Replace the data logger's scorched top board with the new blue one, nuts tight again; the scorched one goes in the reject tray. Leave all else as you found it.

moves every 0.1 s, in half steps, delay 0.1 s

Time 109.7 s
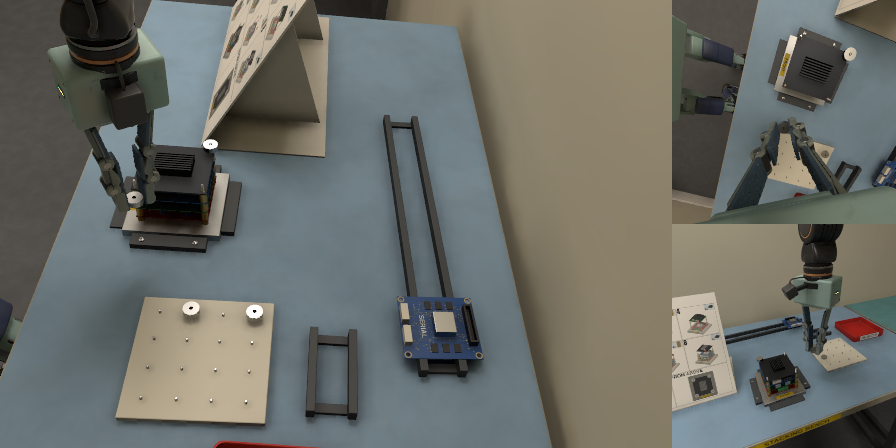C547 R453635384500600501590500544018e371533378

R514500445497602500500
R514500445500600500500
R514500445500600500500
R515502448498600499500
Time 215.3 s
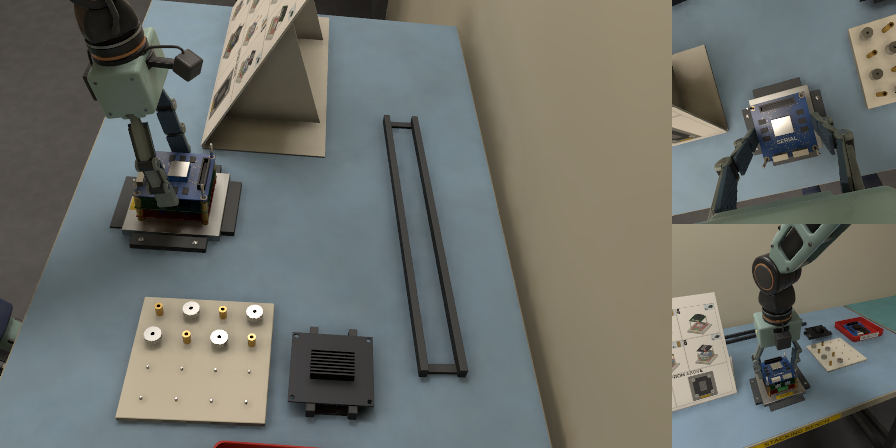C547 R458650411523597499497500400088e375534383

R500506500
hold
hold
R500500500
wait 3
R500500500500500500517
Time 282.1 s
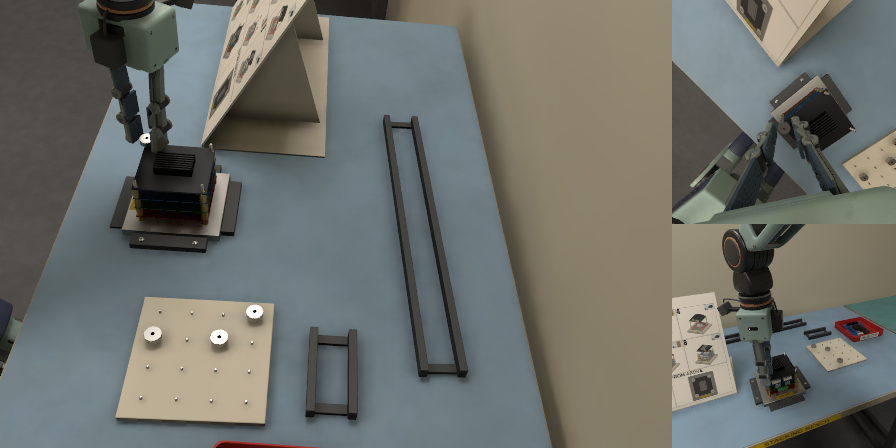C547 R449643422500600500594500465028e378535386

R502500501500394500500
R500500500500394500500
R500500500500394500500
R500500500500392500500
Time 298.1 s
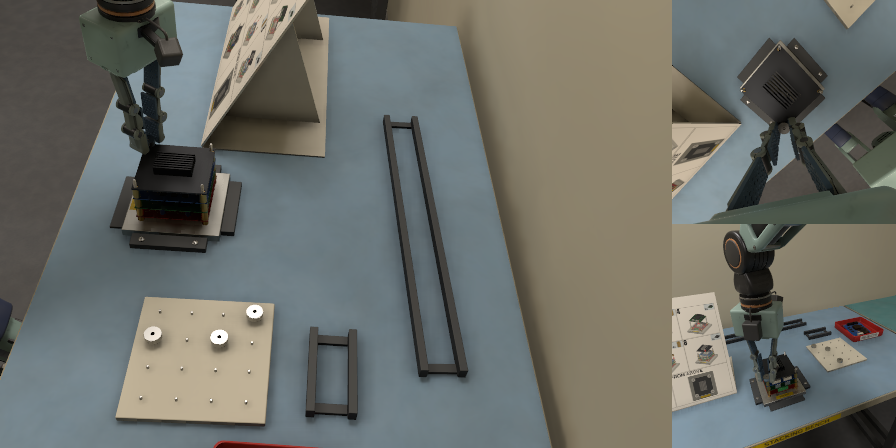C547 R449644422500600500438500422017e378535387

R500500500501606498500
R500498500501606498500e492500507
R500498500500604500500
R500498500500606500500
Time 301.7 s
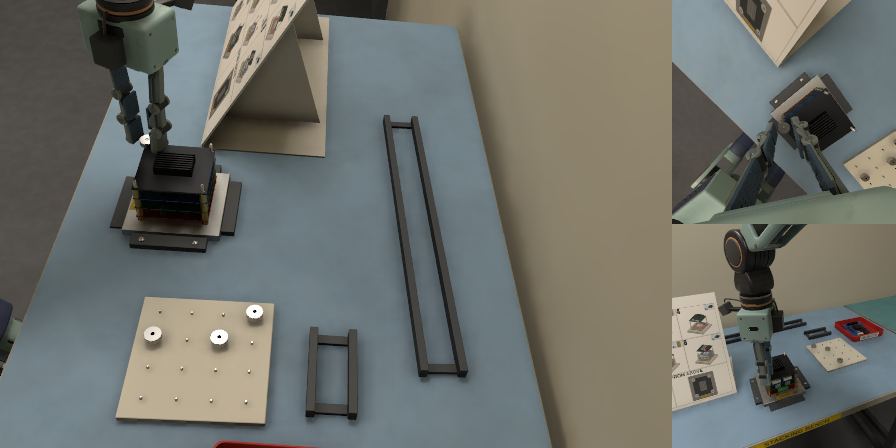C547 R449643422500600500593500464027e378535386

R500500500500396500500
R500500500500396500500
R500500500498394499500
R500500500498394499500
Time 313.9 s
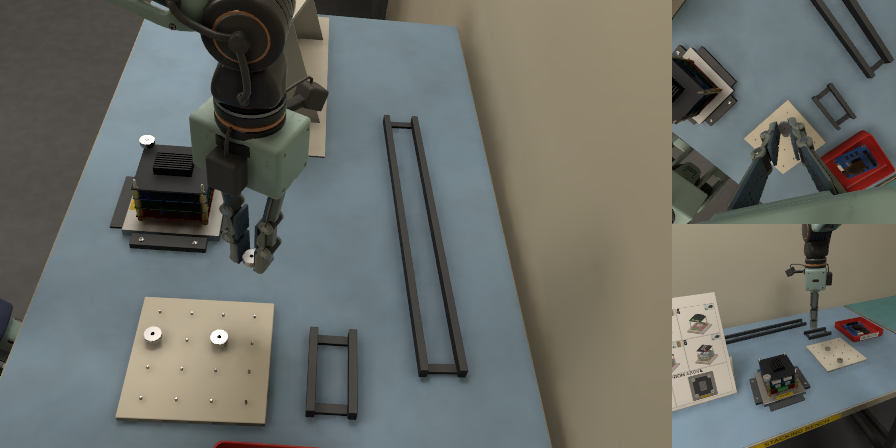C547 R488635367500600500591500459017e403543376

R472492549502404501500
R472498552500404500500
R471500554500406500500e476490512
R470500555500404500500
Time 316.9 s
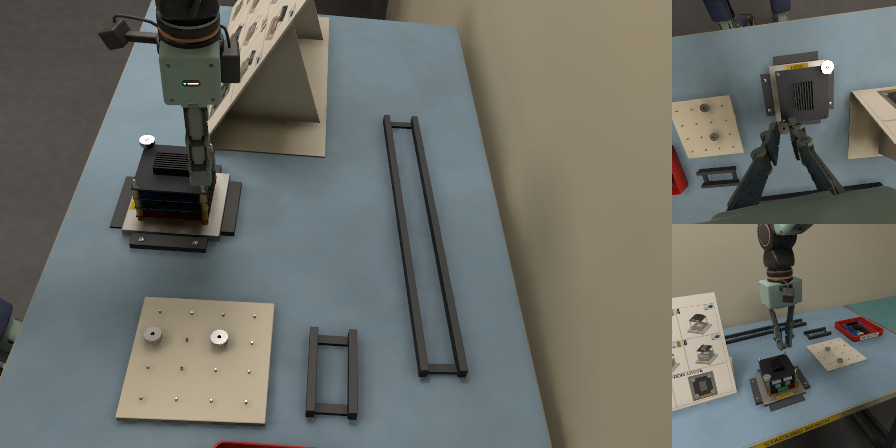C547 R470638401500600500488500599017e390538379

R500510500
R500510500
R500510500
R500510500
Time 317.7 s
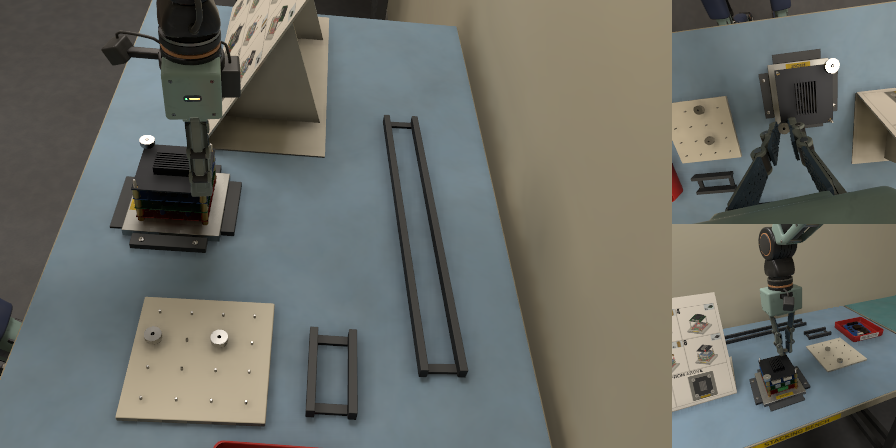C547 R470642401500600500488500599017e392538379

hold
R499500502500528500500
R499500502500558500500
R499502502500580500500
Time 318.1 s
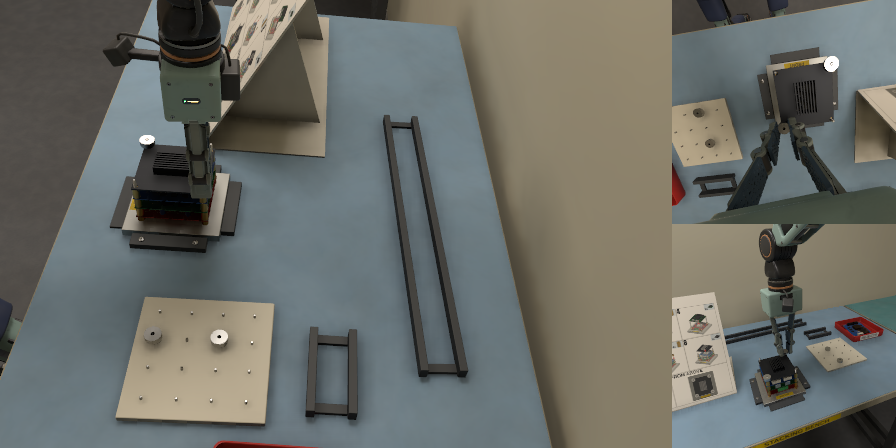C547 R470643401500600500491500600017e392538379

R499502502498594499500
R499502502498600499500
R500502500500604500500
R500502500500602500500
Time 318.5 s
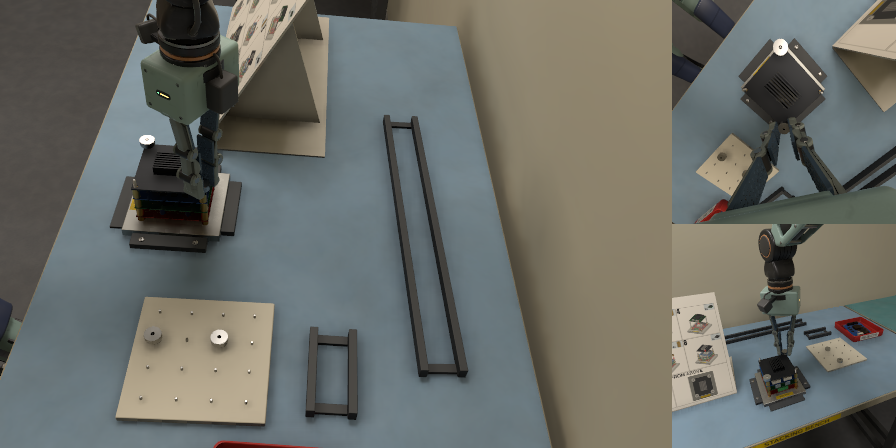C547 R470643401500600499561500579017e392538381

R500502500501604498500
R500502500501604498500
R500502500500602500500
R499502502500602500500
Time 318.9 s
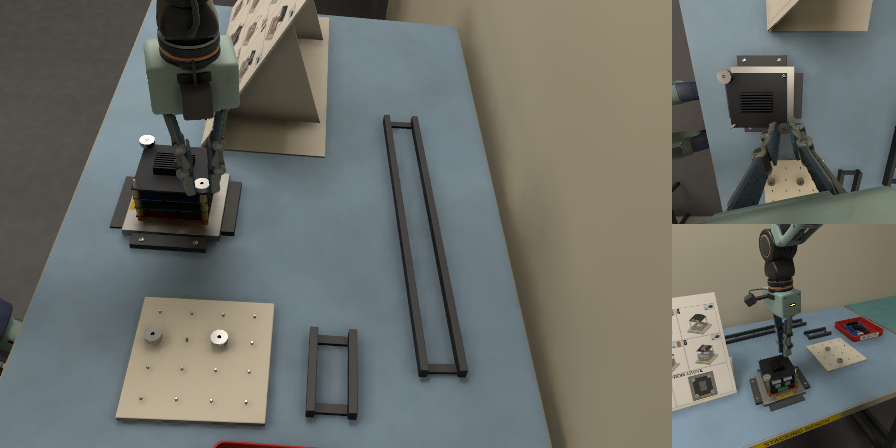C547 R470643401500600500599500513017e391538383

R499502502500604500500
R497502500500604500500
R497502500500604500500
R497502500500604500500
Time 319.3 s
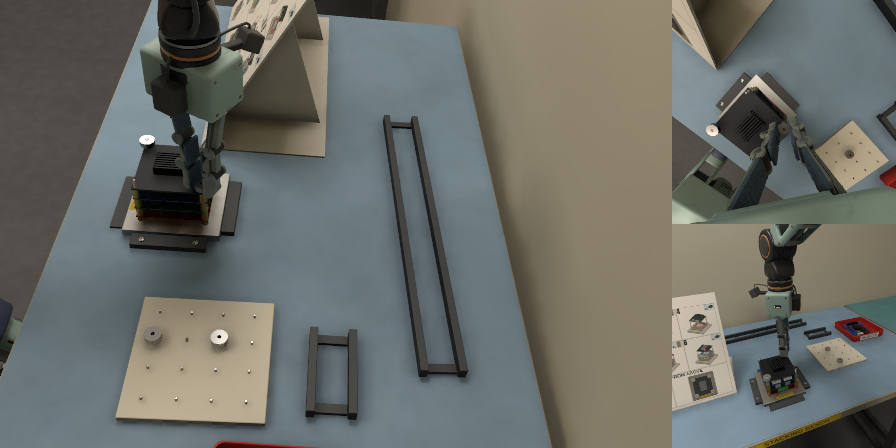C547 R470643401500600500580500440017e391538385

R497502500500604500500
R497502500500602500500
R497502500500602500500
R497502500500602500500
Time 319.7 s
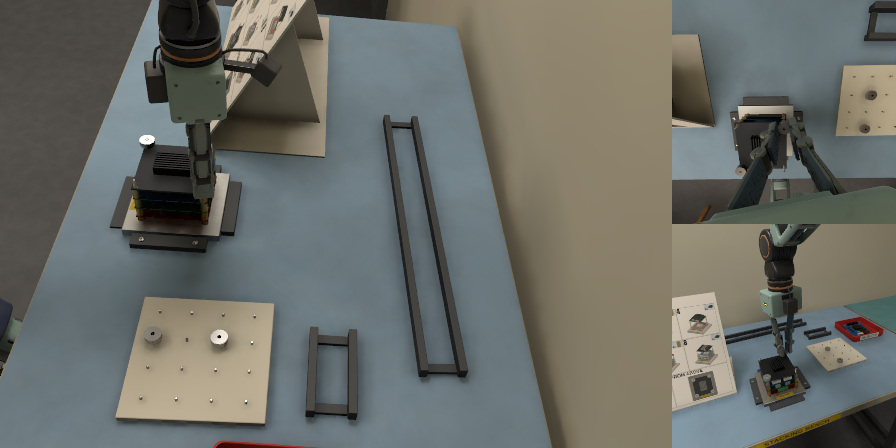C547 R470643401500600500513500401017e391538386

R497502500500604500500
R497502500500602500500
R499502502500604500500
R499502502500602500500e495500516
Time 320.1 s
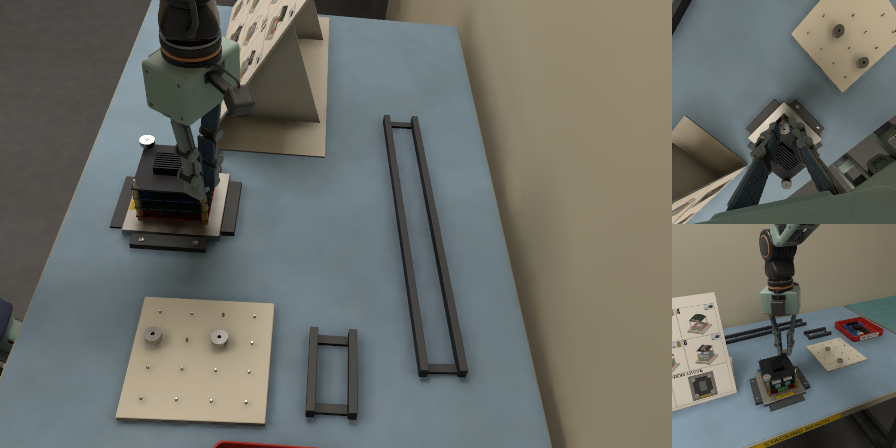C547 R470643401500600500439500421017e390538388

R499502502501604498500
R499502502498602499500
R499502502500602500500
R499502502501604498500
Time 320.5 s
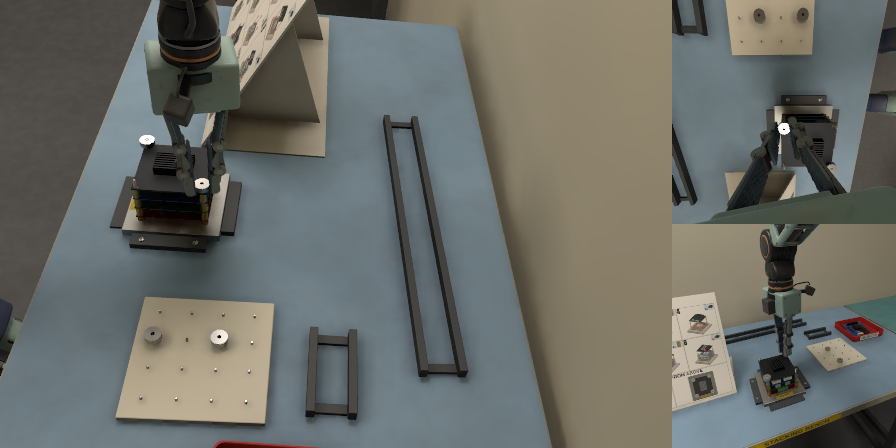C547 R470643401500600500401500486017e390538391

R499502502501602498500
R499502502500604500500
R499502502500602500500
R499502502500586500500
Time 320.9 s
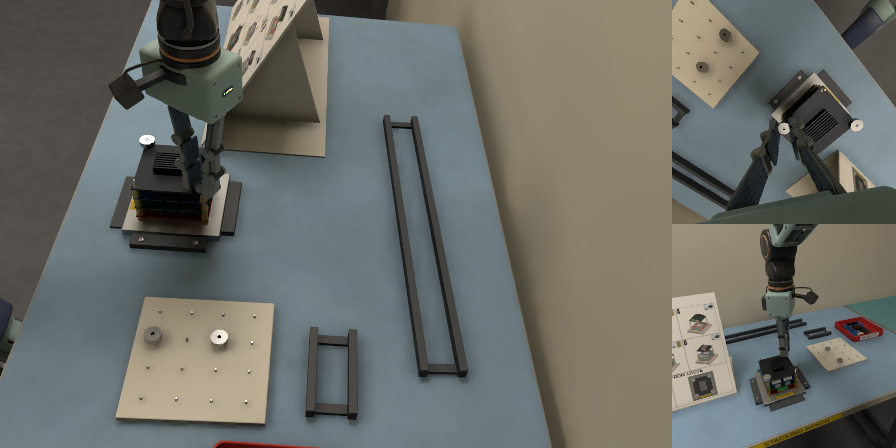C547 R470643401500600500421500561017e389539393

R499502502500568500500
R499502502500540500500
R499502502500512500500
R499502502500502500500
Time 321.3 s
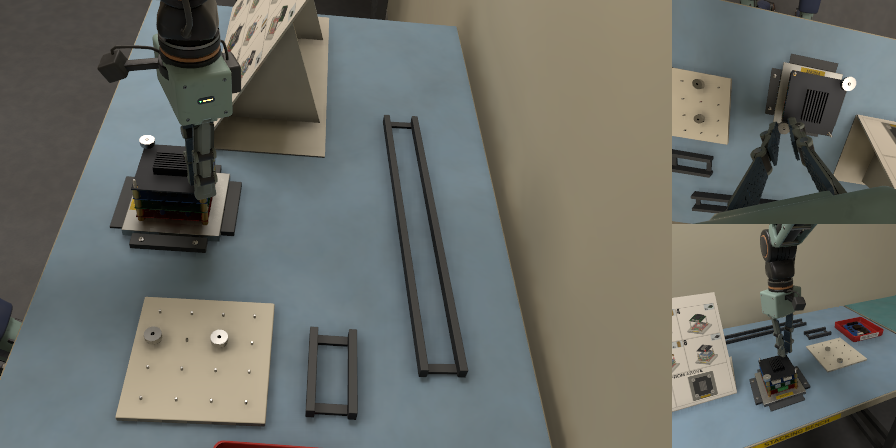C547 R470643401500600500460500592017e389539395

hold
R500502500500494500511
R500500500500468500500
R500500500500440500500
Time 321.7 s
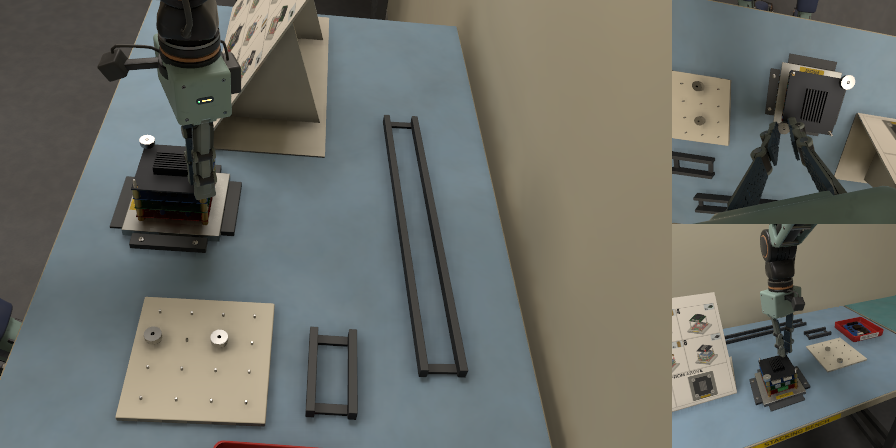C547 R470643401500600500460500592018e389539395

R500498500500414500500
R500500500500400500500
R500500500500394500500
R500500500500392500500
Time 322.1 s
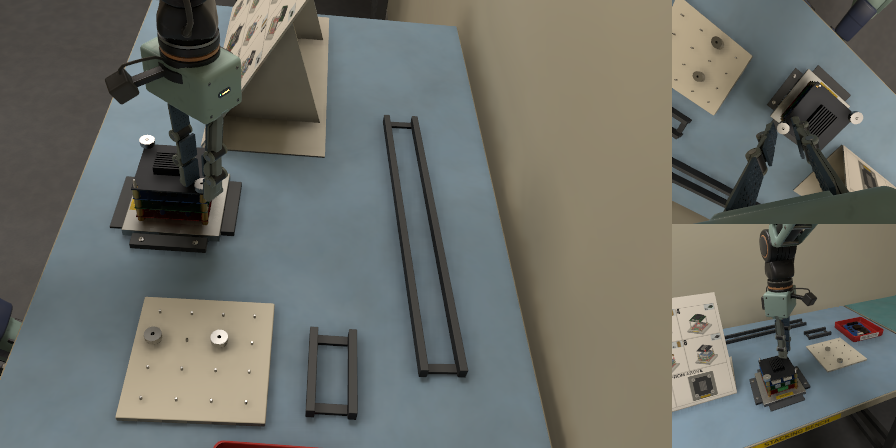C547 R470643401500600500415500553028e389538393

R500500500500392500500
R500500500499392502500
R501500498499392502500
R501500498500390500500
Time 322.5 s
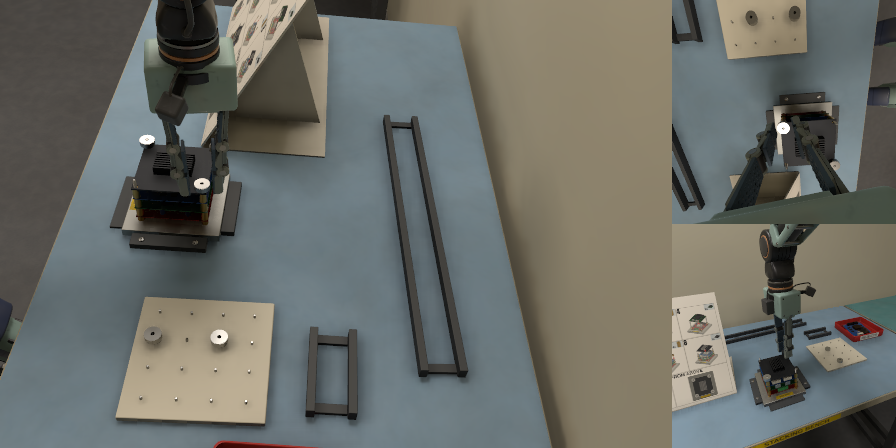C547 R469643401500600500404500474028e390538390

R500500500502390501500
R499500502502390501500
R500500500500394500500
R500500500500392500500
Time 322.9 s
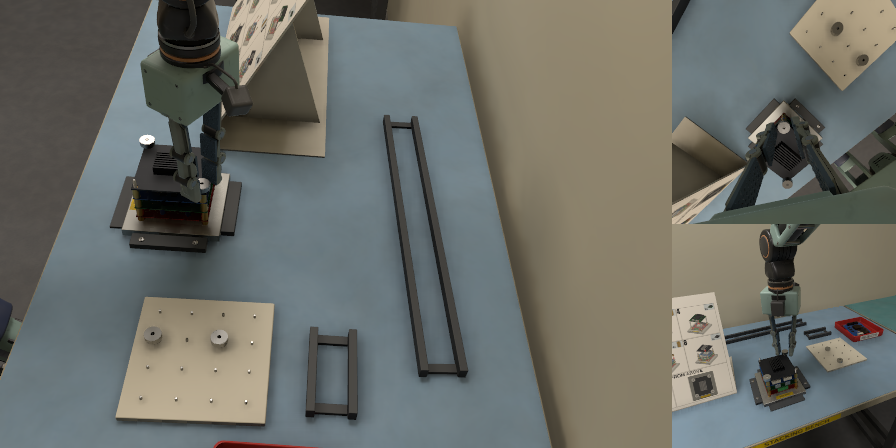C547 R470643401500600500455500411028e390538388

R500500500500390500500
R500500500500390500500
R500498500500390500500
R500500500500390500500
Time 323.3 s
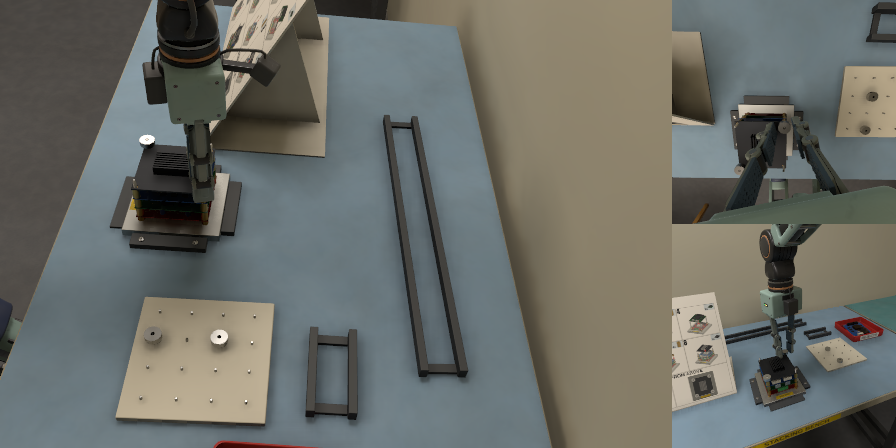C547 R470643401500600500525500403028e390538386

R500500500500392500500
R500500500500392500500
R500500500500390500500
R500500500499392502500
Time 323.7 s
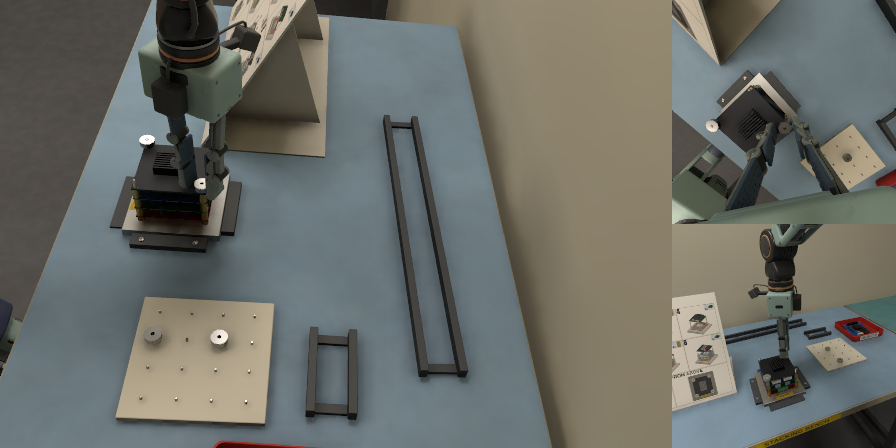C547 R470643401500600500593500463028e391538384

R500500500500392500500
R500500500500390500500
R500500500500390500500e500500500
R500500500500392500500
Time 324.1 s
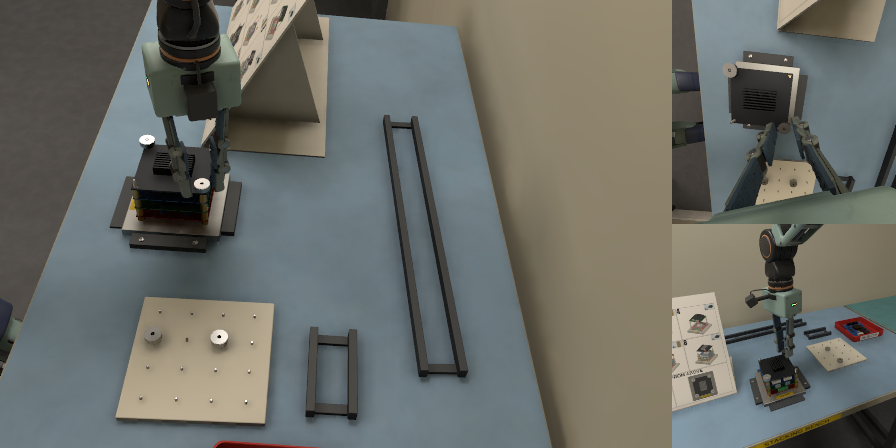C547 R469643401500600500590500543028e391538382

R500500500500392500500
R500500497500394500500
R500500500500408500500
R499500502500432500484
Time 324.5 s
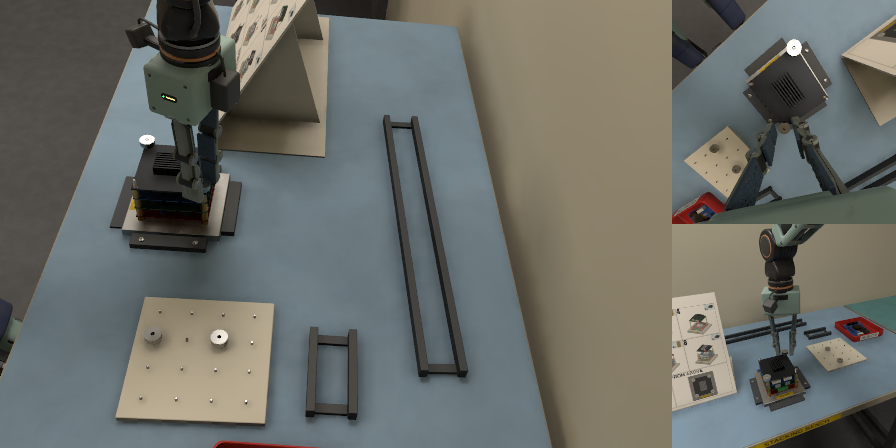C547 R470643401500600500530500595028e392538381

R500500500500488500500
R500502500500546500500
R502500501500582500500
R500500500500600500500
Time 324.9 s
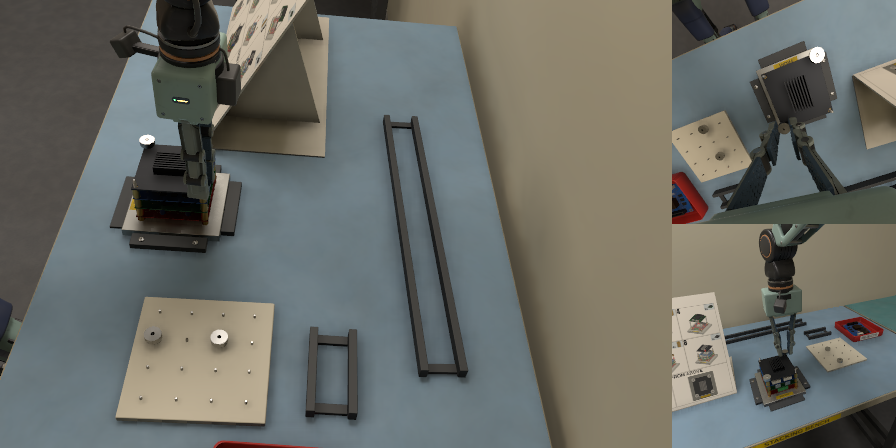C547 R469643401500600500519500598019e392538380

R500500500500608500493
R500500500500610500500
R500500500500608500500
R500500500498608499500
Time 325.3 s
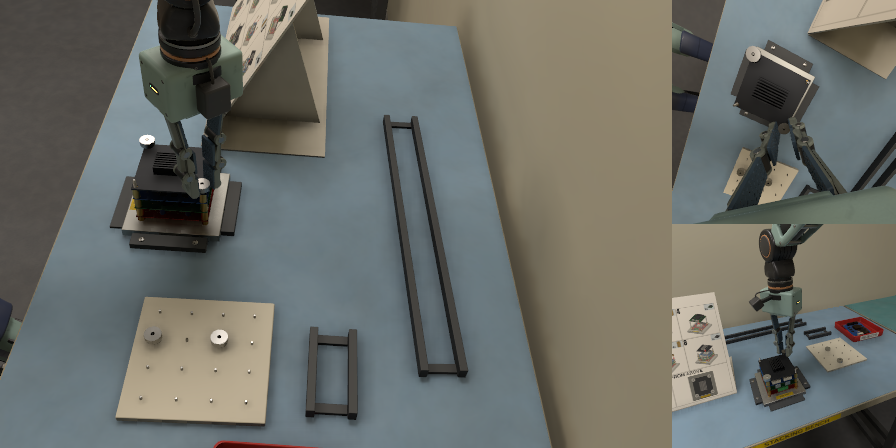C547 R470643401500600500583500555018e392538382

R500500500498610499500
R498500499500608500500
R498500499501610498500
R498500499500610500500
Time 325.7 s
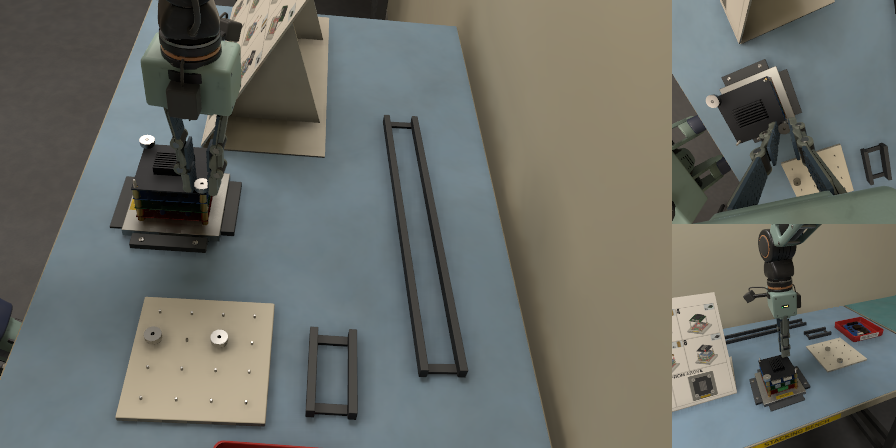C547 R470643401500600500597500477018e391538384

R498500499500610500500
R498500499500610500500
R497500500500610500500
R497500500500608500500
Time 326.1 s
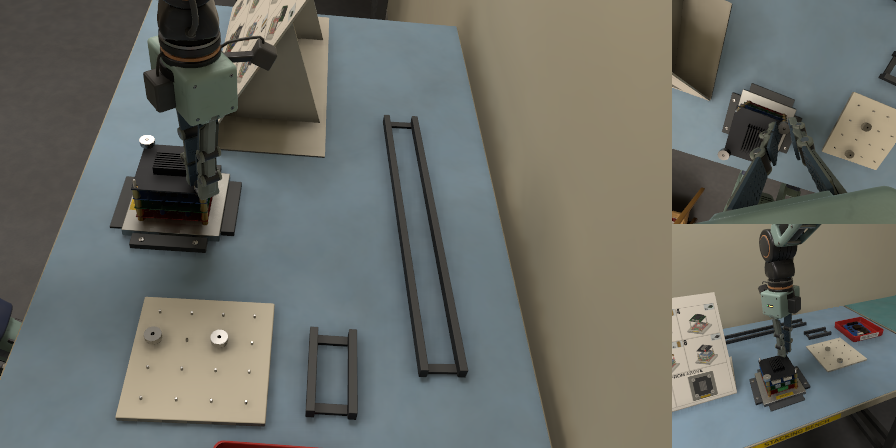C547 R470643401500600500548500412018e391538386

R497500500500608500500
R497500500500608500500
R497500500500610500500
R497500500500610500500
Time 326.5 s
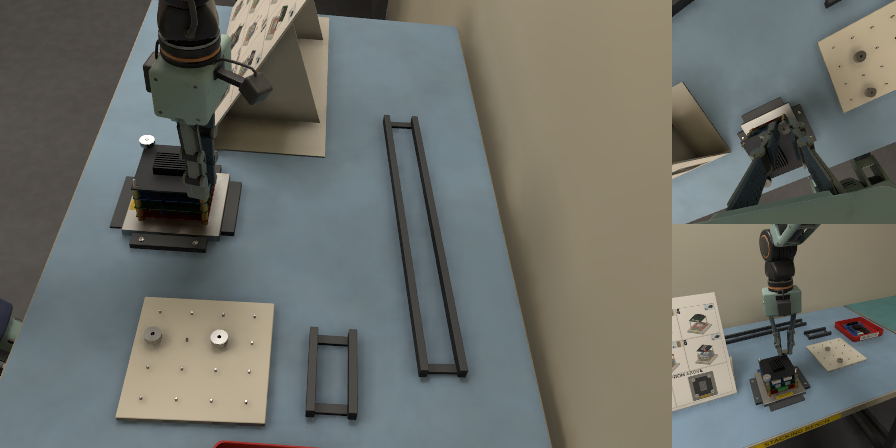C547 R470643401500600500478500402018e390538387

R499500502500610500500
R499500502500608500500
R498500503501608498500
R498500503501610498500
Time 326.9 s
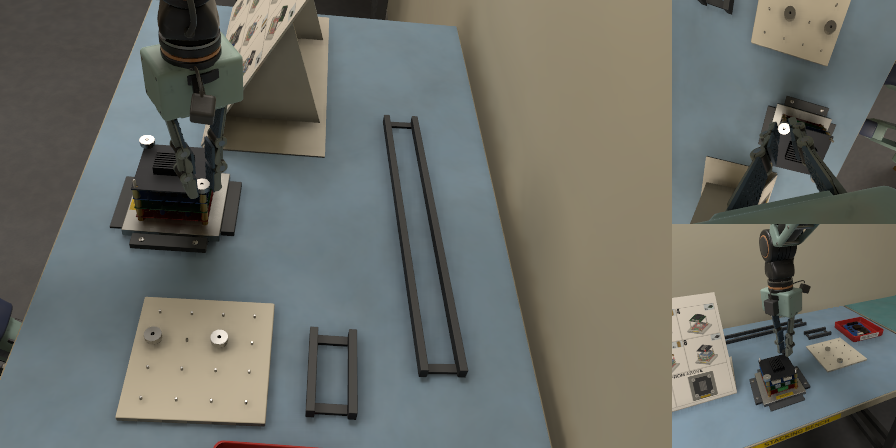C547 R470643401500600499409500459018e390538389

R499500502500606500500e497502518
R499500502500606500500
R500500503500608500500
R500500503501606498500
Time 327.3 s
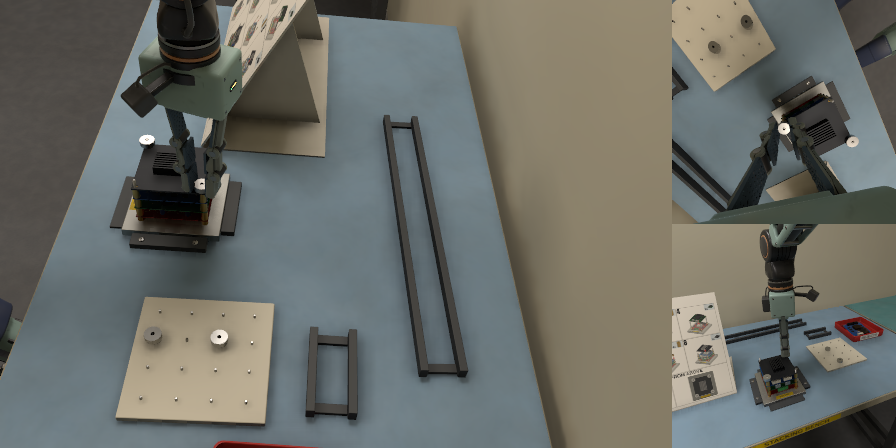C547 R470643401500600499408500540018e389539392

R500500503501592498500
R500500503500572500500
R500500503500540500500
R502500501500514500500
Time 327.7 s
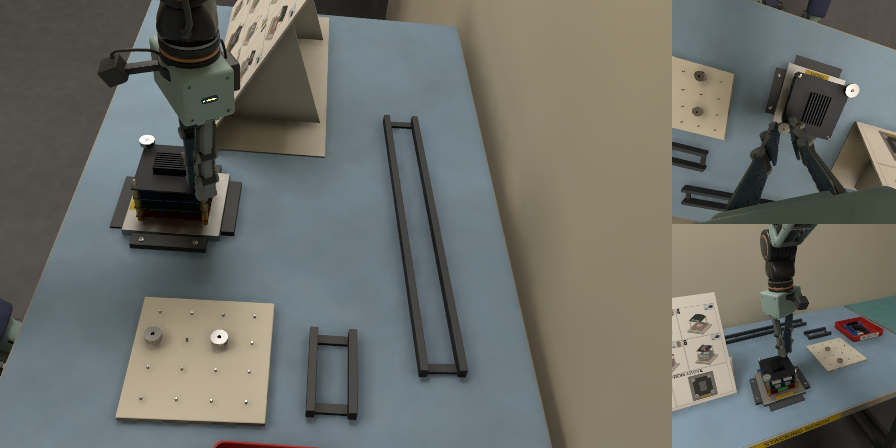C547 R470643401500600500456500590018e389539395

hold
hold
R502500501501468498510
R502500501500436500500
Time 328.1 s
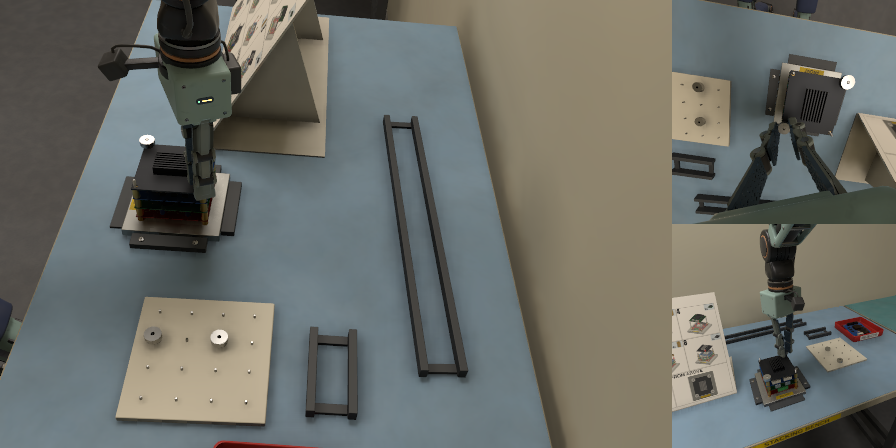C547 R470643401500600500462500592018e389539395

R500500500500414500500
R500500500500398500500
R498500499500392500500
R500500500500392500500
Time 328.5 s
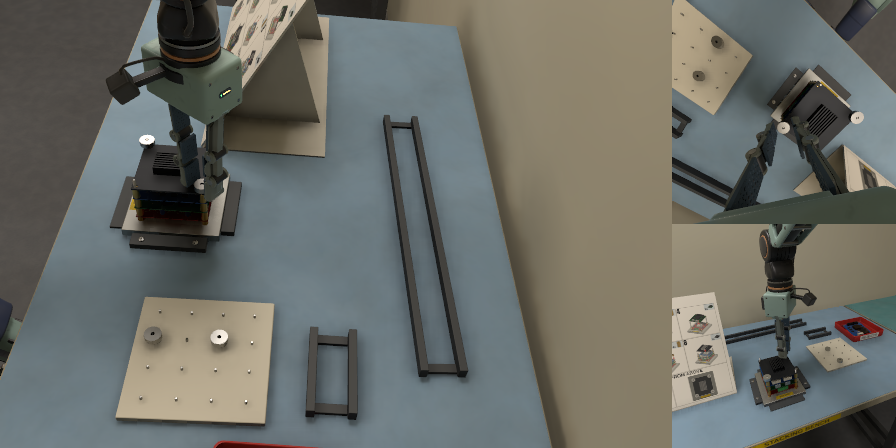C547 R470643401500600500415500553028e389539393

R500500500500394500500
R500500500499392502500
R500500500499392502500
R500500500502390501500
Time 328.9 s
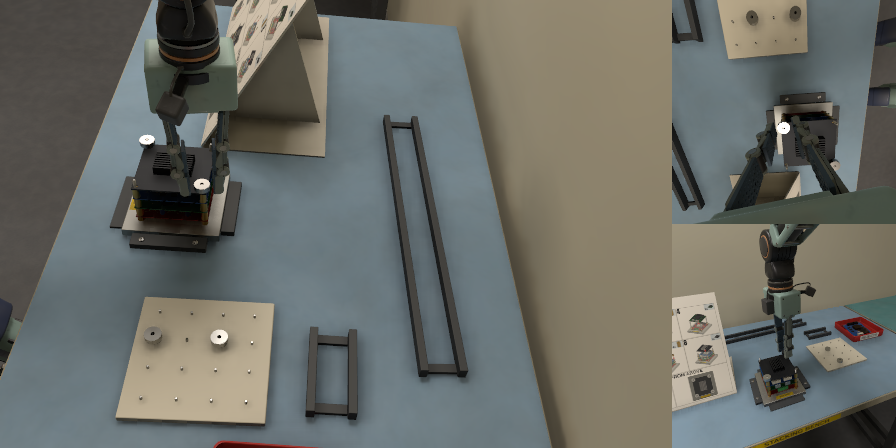C547 R470643401500600500404500474028e390538390

R498500499502390501500
R500500500500394500500
R500500500500394500500
R500500500500390500500
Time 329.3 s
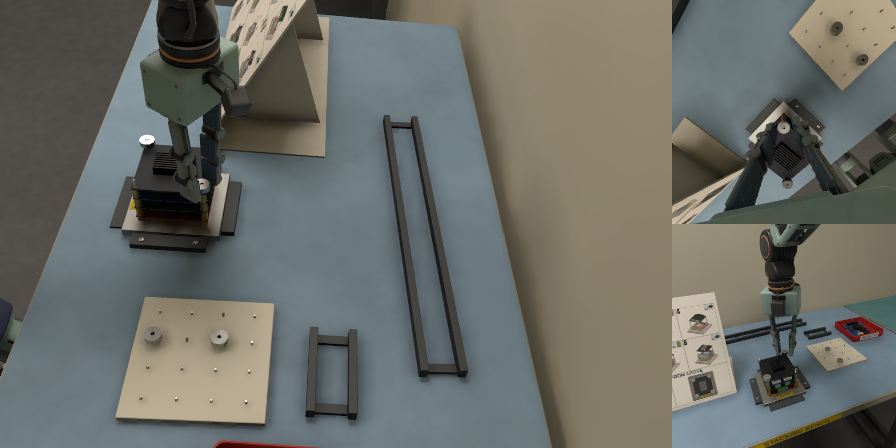C547 R470643401500600500454500411028e390538388

R500500500500390500500
R500500500500392500500
R500500500500392500500
R500500500500392500500
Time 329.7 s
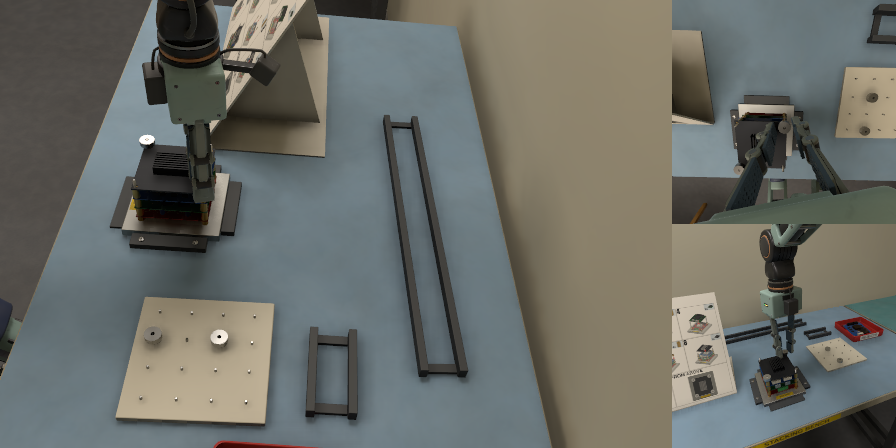C547 R470643401500600500535500406028e390538386

R500500500499392502500
R500500500499392502500
R500500500500392500500
R500500500500390500500
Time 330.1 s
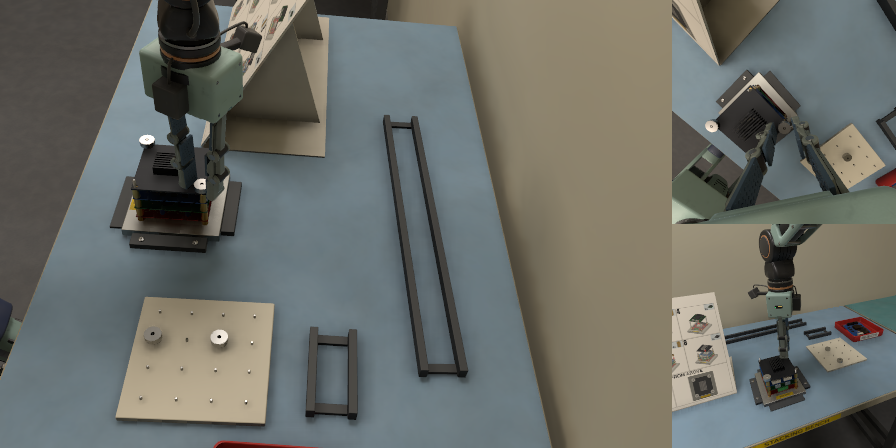C547 R470643401500600500592500462028e391538384

R500500500500392500500
R500500500500392500500
R500500500500390500500
R500500500500392500500
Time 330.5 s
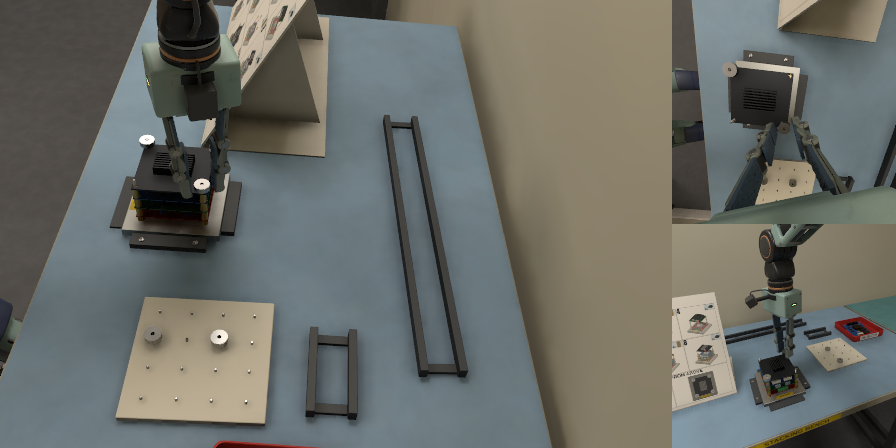C547 R470643401500600500590500544028e391538382

R500500500500392500500e501500498
R500500500500396500500
R500500500500408500500
R501500498500430500484
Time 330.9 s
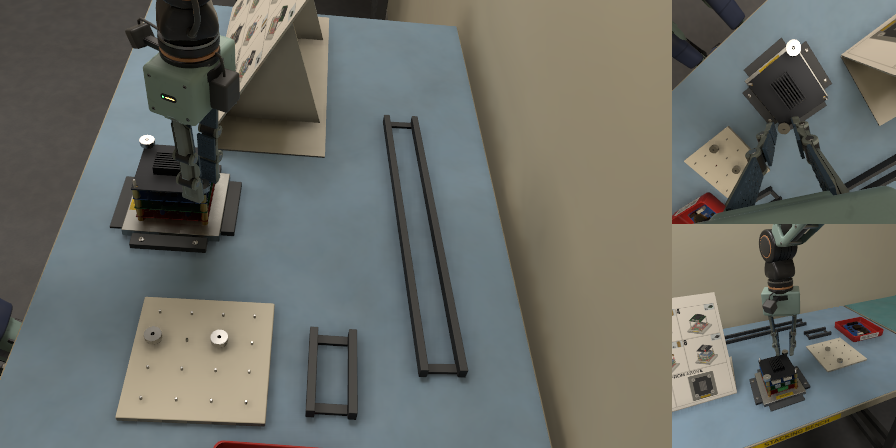C547 R470643401500600500530500595028e392538381

R500500500500488500500
R499500502500546500500
R499500502500584500500
R499500502500602500500
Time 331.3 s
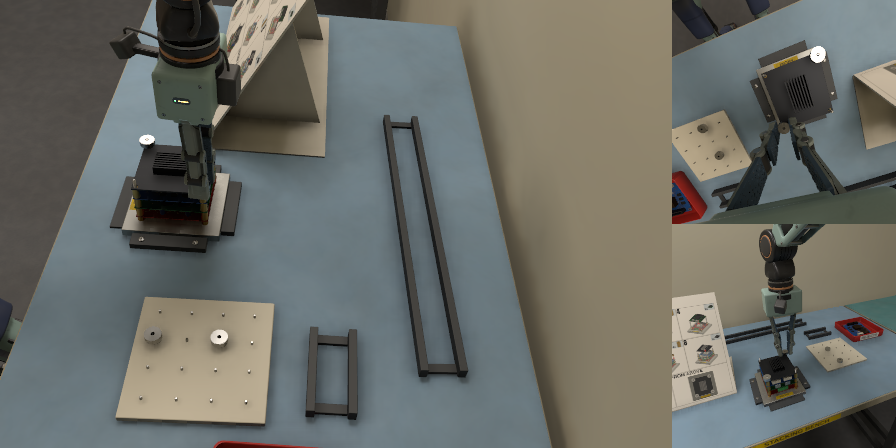C547 R470643401500600500518500598018e392538380

R499500502500608500493
R499500502500608500504
R500500500500610500500
R500500500500610500500
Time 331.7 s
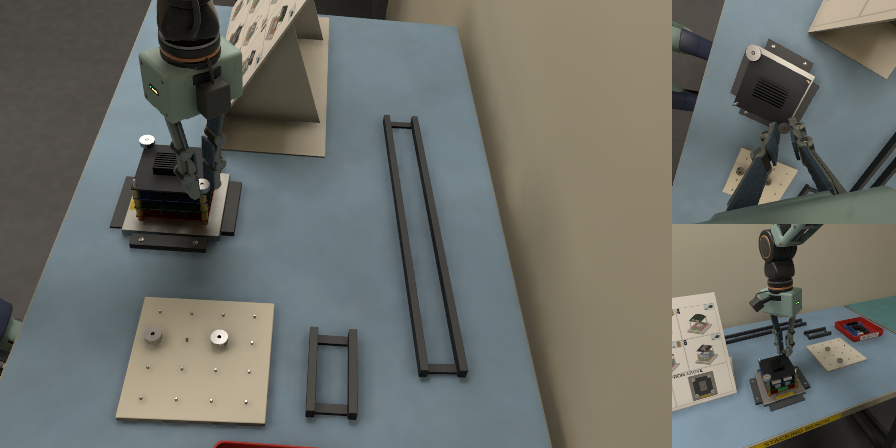C547 R470643401500600499583500556018e391538382

R500500500501610498500
R500500500501610498500
R499500502500608500500
R499500502500608500500
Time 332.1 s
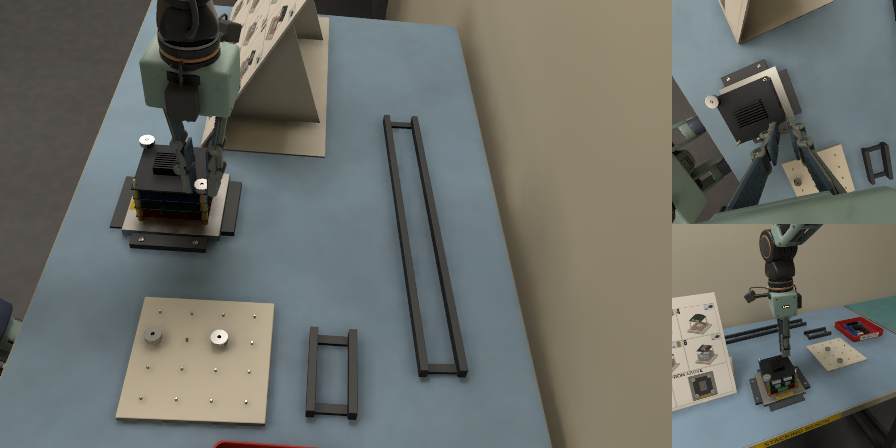C547 R470643401500600500597500476018e391538384

R499500502500610500500
R500500500500606500500
R500500500500608500500
R499500502501610498500
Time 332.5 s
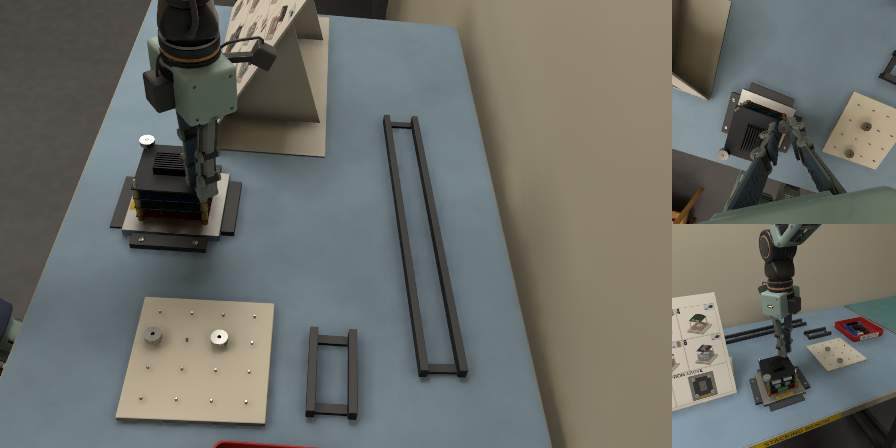C547 R470643401500600500549500413017e391538386

R499500502501608498500
R500500500500608500500
R500500500500610500500
R500500500500610500500
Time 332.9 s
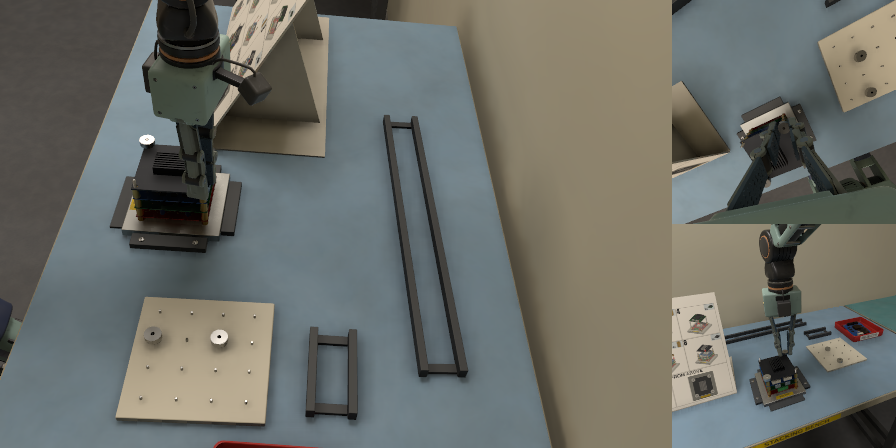C547 R470643401500600500468500405017e390538387

R500500500500608500500
R500500500501608498500
R500500500501608498500
R500500500500610500500e497500518
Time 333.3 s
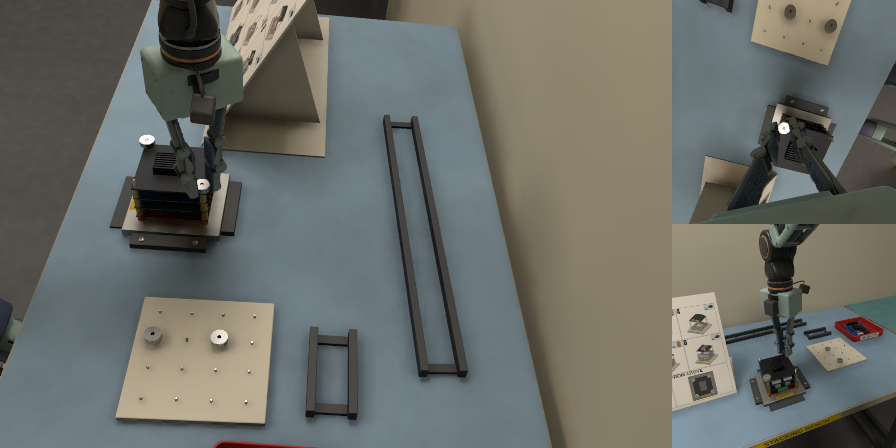C547 R470643401500600500409500459017e390538389

R500500500500608500500
R499500502500608500500
R499500502500610500500
R499500502500606500500
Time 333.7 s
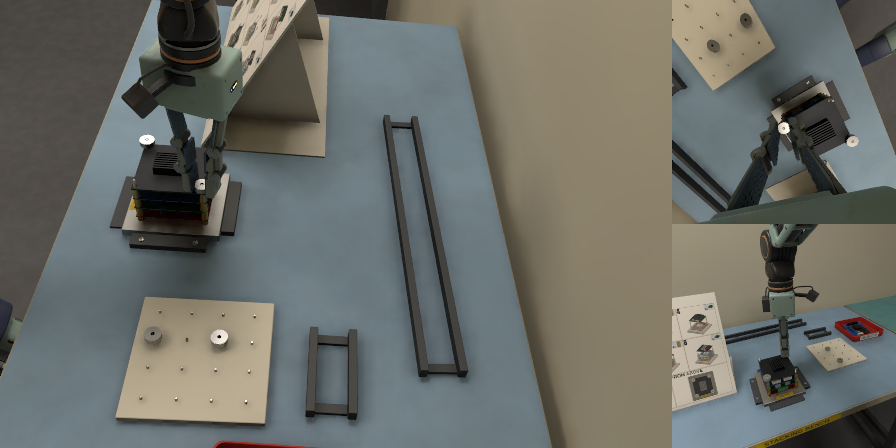C547 R470643401500600500408500540017e390538392

R499500502500592500500
R499500502500572500500
R499500502500542500500
hold
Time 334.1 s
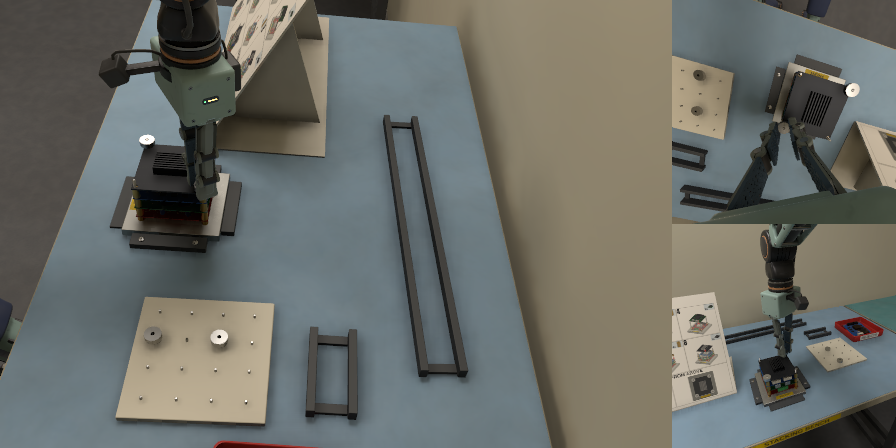C547 R470643401500600500455500590017e389539395

hold
hold
R499500502500470500510
R499500502500436500500
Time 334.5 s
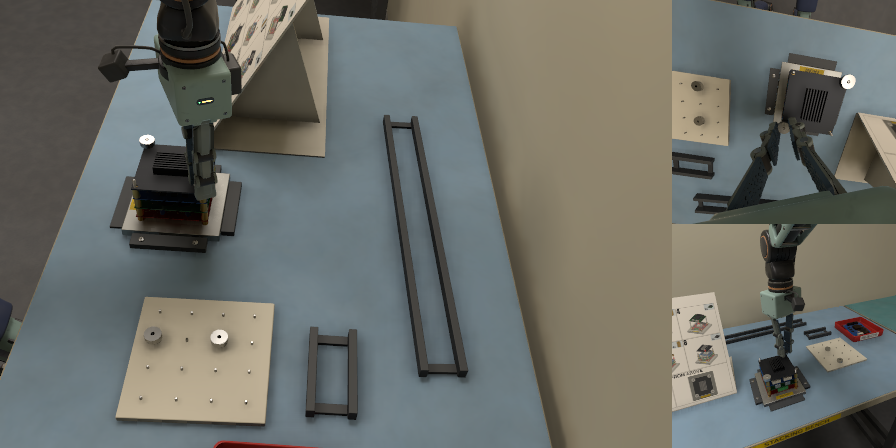C547 R470643401500600500461500592017e389539395

R500500500500412500500
R501500498500400500500
R500500500500392500500
R500500500500392500500
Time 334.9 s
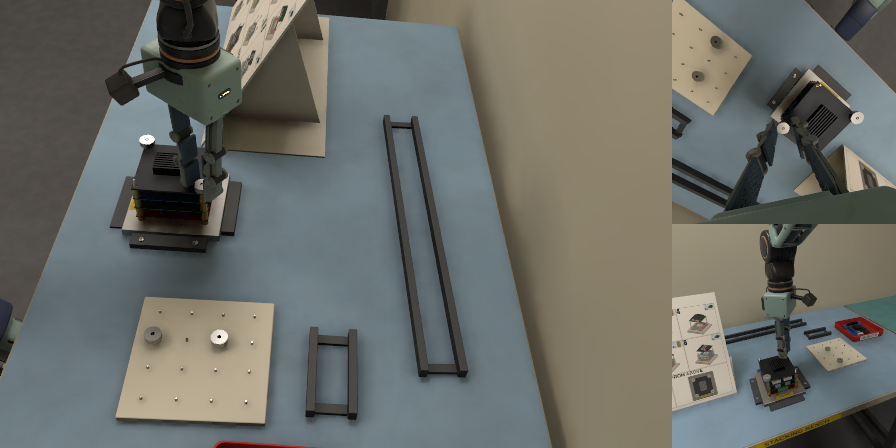C547 R470643401500600500415500553027e389538393

R500500500499392502500
R501500498499390502500
R500500500500392500500
R498500499500394500500
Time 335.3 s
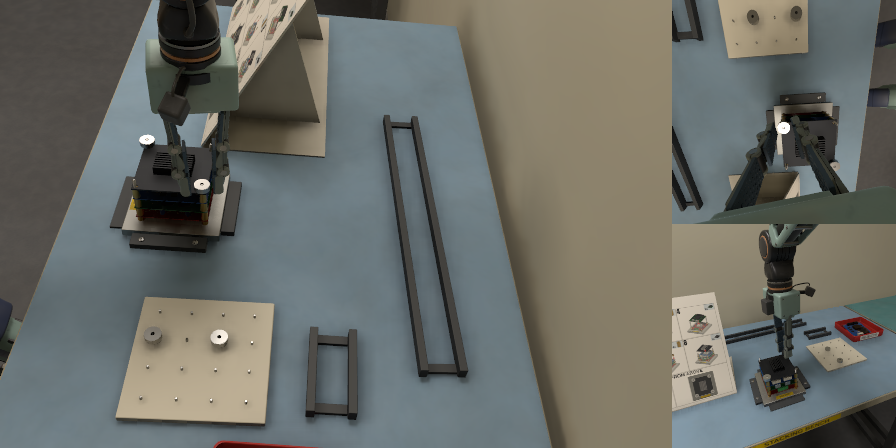C547 R470643401500600499404500473027e390538390

R500500500500392500500
R502500501502390501500
R500500500500390500500
R500500500500392500500
